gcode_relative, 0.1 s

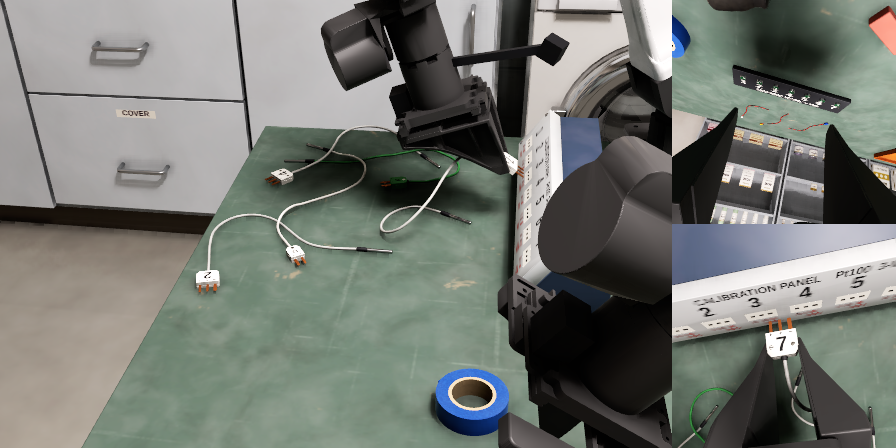R 292 -171 76, -32 8 -94, 16 99 3, 23. L 320 310 113, 56 -13 -82, 12 99 -8, 75. Camera 430 690 552, 5 -84 -54, -100 -3 -5

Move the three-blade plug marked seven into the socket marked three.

T1 G91 G1 X-2.6 Y-4.5 Z-2.9 A0.1 B0.3 C-0.2 S12.9
